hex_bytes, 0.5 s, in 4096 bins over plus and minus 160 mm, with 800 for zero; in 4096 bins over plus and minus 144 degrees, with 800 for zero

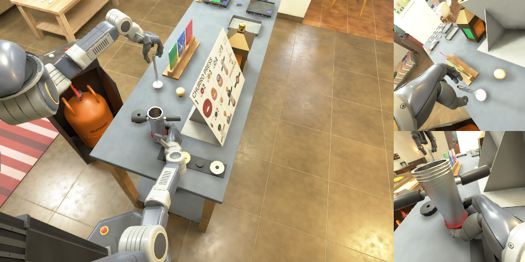R -130 855 529, -65 63 43, 52 -4 85, 59, tips 16 12 124, 23 87 128, 7 86 126, -10 43 56, -22 42 51. L -165 689 819, -1 100 -1, -65 -1 -76, 43, tips 15 -17 124, 23 -75 126, 6 -75 125, -10 -40 66, -21 -39 59. Base. Camera 874, 3 84 54, 100 -3 0

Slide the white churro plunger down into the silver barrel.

80080080080080080089480080080080080080080080080080080080080080080080380983C800800800B978017B78008008798007FF861800800800800800800800800800800
